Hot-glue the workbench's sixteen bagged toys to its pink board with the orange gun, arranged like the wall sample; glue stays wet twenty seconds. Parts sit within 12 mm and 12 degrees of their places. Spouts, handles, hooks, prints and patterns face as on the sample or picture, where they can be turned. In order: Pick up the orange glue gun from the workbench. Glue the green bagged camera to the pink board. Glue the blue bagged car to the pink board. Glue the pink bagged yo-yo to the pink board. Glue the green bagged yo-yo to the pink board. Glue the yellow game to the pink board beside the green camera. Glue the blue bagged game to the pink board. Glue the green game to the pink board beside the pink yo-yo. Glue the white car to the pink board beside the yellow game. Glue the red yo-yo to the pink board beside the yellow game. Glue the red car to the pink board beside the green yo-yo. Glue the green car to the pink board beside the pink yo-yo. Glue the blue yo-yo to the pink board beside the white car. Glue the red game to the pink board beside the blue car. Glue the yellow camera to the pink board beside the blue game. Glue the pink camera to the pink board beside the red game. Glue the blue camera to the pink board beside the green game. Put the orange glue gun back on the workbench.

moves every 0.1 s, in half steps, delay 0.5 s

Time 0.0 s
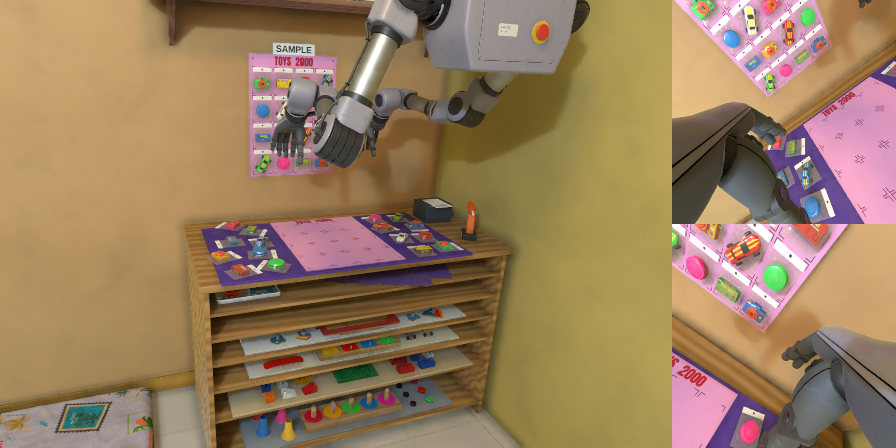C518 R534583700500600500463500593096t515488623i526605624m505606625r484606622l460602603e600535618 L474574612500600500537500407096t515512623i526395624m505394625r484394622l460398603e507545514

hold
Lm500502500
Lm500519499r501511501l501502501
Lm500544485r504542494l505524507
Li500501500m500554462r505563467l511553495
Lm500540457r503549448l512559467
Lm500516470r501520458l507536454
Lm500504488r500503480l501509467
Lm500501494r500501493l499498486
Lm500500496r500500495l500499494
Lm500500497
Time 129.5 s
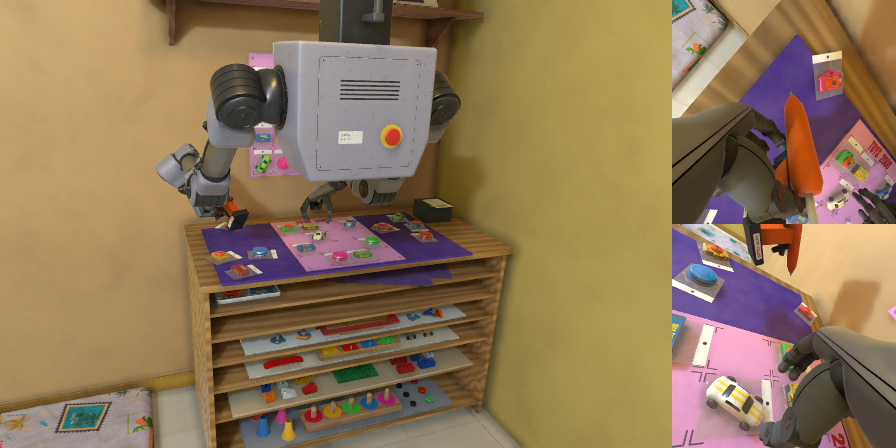C518 R491640664500600500401500512060t515510624i524584625m505584625r489540566l473538559e536589587 L417623634593524529529406484028t515484625i523426626m505456563r488457555l472460551e425583546

B498486486
L505500501 B497472471
B495459458
B493449448
B492442441
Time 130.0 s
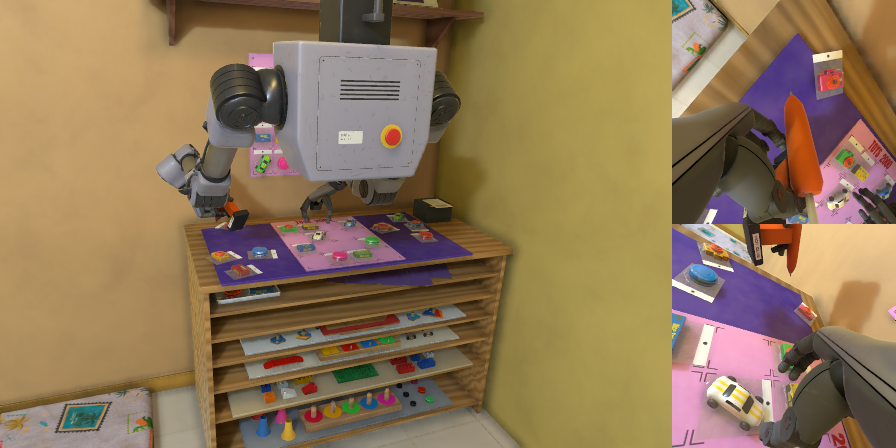C518 R492640664500600500401500512060t515510624i524584625m505584625r489540566l473538559e537589587 L417623634593524529529406484028t515484625i523426626m505456563r488457555l472460551e426584547

B491441439
B492445443
B493452451
B495464463
B497477476
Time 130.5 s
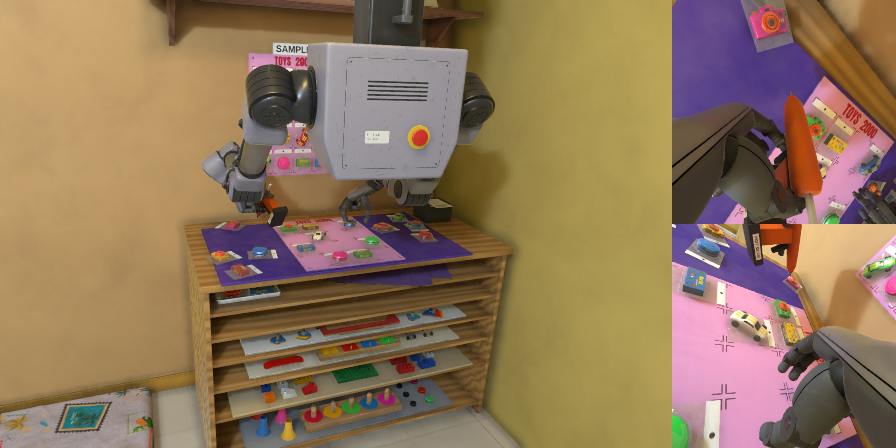C518 R539640670500600500404500528060t515510624i524584625m505584625r489540566l473538559e572589587 L462623653596524513526406479028t514484625i523426626m505456563r488457555l472460551e456584565

B499491491
Lt504489499
hold
hold
R505500501
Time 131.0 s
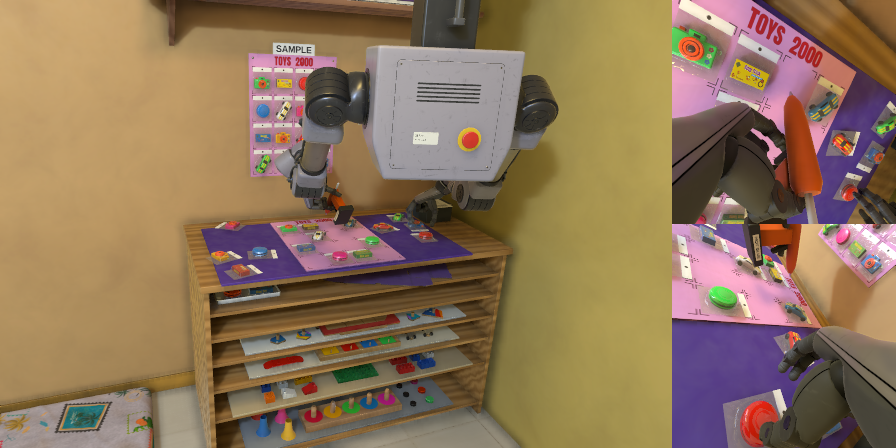C518 R591640668500600500410500543060t515510624i524584625m505584625r489540566l473538559e607589581 L511624664597523497522406475028t514484625i523426626m505456563r488457555l472460551e489584578

hold
hold
hold
hold
R501502502
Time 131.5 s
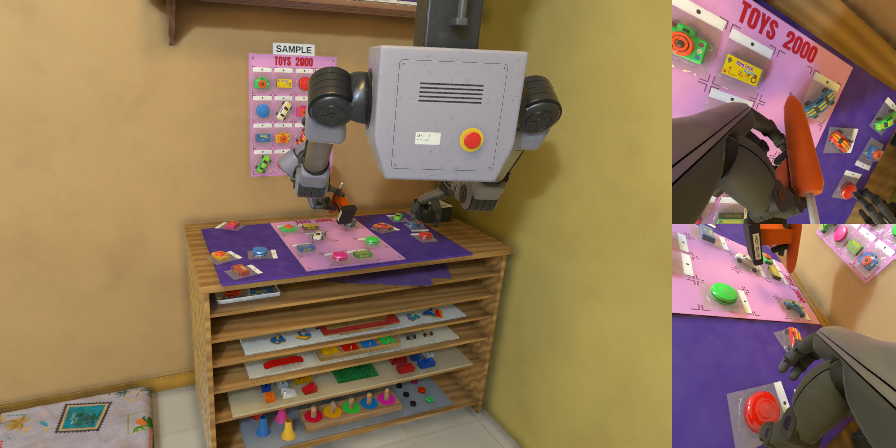C518 R590640668500600500410500543060t515510624i524584625m505584625r489540566l473538559e607589581 L510623664597524497522406475029t515484625i523426626m505456563r488457555l472460551e489584578

R503510501
R504520502
R504538502
R501550502t500503500i500498500m500499500
R500544500t500505500i500495500m500495500
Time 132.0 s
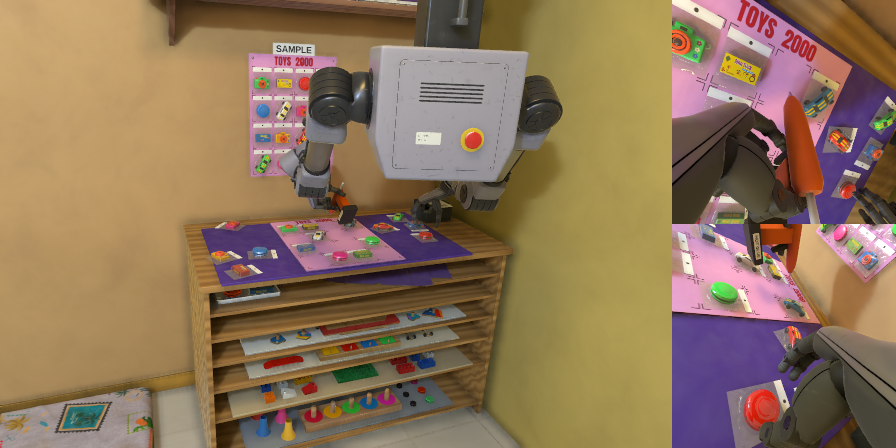C518 R590640668500600500410500544060t515510624i524584625m505584625r489540566l473538559e608589581 L510623664597524497522406475029t515484625i523426626m505456563r488457555l472460551e490584578

R500526500t501505500i500497500m500498500r500500499
R501514502t500501500r500499500
Rr500499500
R500500500t500504500i500497500m500498500r500500499
Rt500508500i500495500m500496500r500500497l500500498
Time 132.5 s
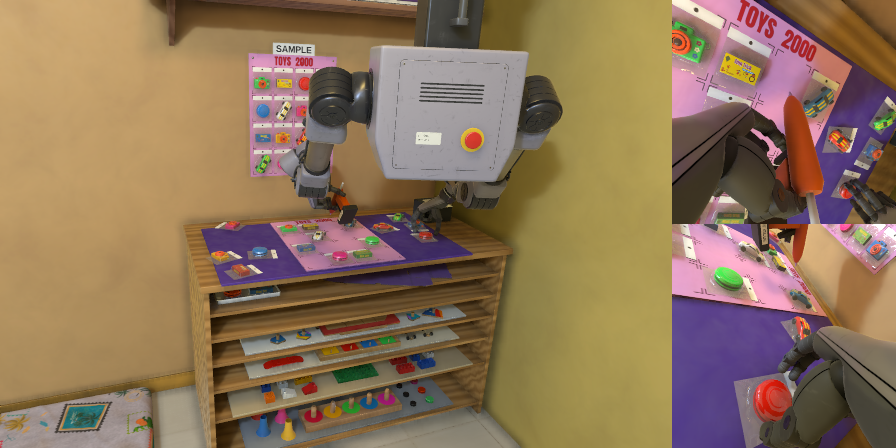C518 R590650669500600500410500543055t515512624i524582625m505582625r489540566l473538559e608588582 L510623664597524497522406475029t515484625i523426626m505456563r488457555l472460551e490584578

Rt501511499i500494500m500494500r500500497
Rt501510499i500495500r500500497l500500497
Rt501510498i499493499m500495499r500500497
Rm500495499r500500497l500500498
Rt500510498i499493499m500495499r500500497l500500498
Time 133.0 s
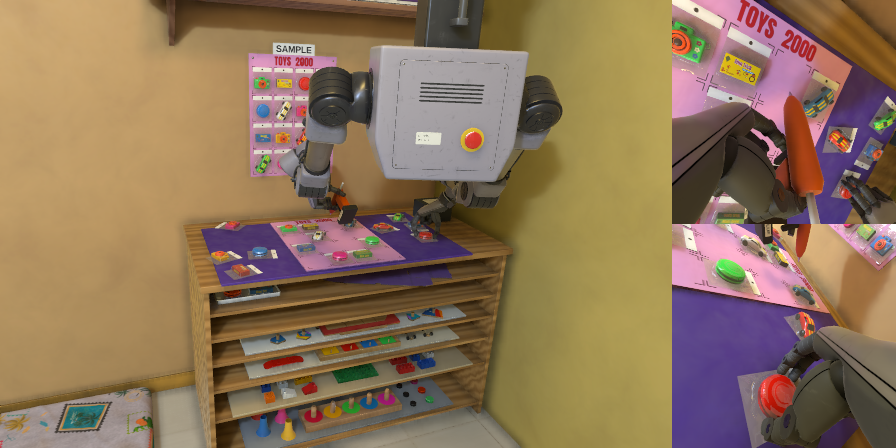C518 R590652669500600500410500544048t515516624i523578625m505580625r489540565l473538559e608587583 L510623664597524497522406475029t515484625i523426626m505456563r488457555l472460551e490584578

Rr500501497l500500498
Rt501511499l500501498
hold
R498500501r500501498l500501498
hold
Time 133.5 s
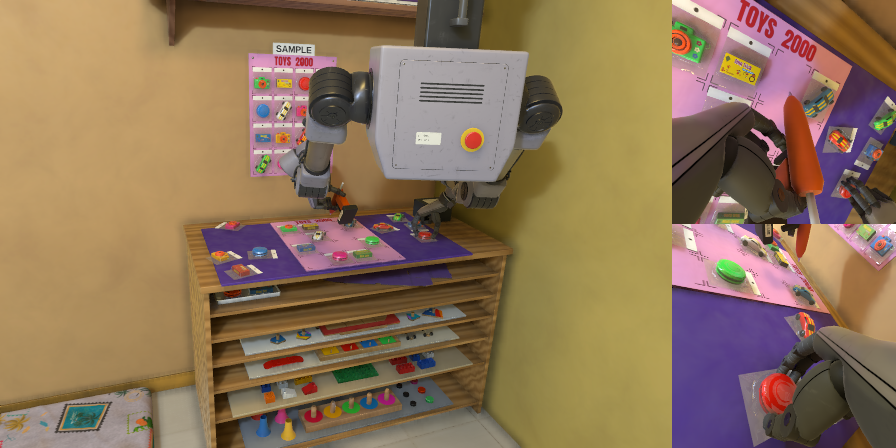C518 R590652669500600500410500544043t515519624i523577625m505576625r489540560l473538555e608587583 L510623664597524497522406475029t515484625i523426626m505456563r488457555l472460551e490584578

hold
R498484501r500502499l500501499 L501510502
R498466501 L502520503499498498500
R502450503500504500500 L502530503
R503446505500508500500 L499532503
R508458514500522500500 L499526503
R512476523500534500500 L501518502
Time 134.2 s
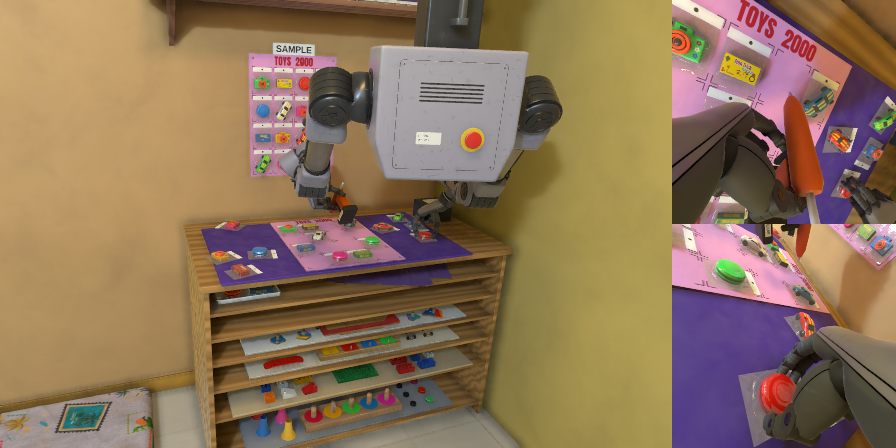C518 R590652669500600500410500544043t515519624i523577625m505576625r488542556l472539552e608588583 L510623665597524497522406475029t515484625i523426626m505456563r488457555l472460551e490584579

R512488523500534500500
R509494515500524500500 L500502500
R505498509500512500500
hold
hold
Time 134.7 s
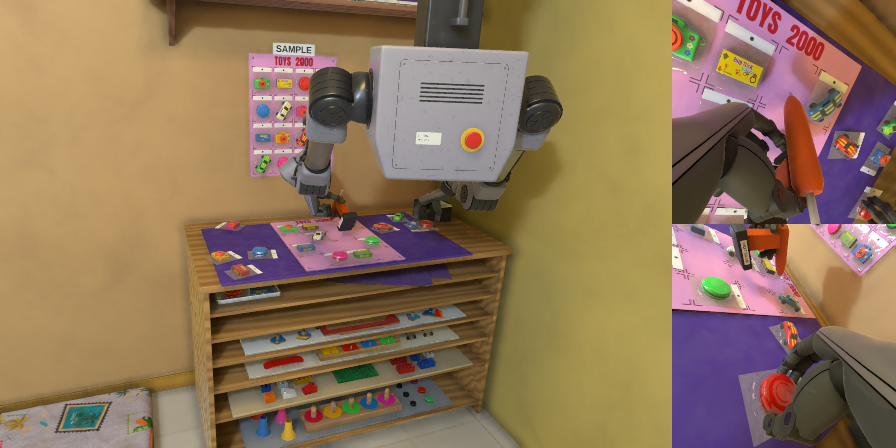C518 R591640671500600500416500554043t515519624i523577625m505576625r488543555l472540551e608589580 L510631665597523498522406475028t515484625i523426626m505456563r488457555l472460551e490582580

hold
hold
hold
L497498502
Lt502488499
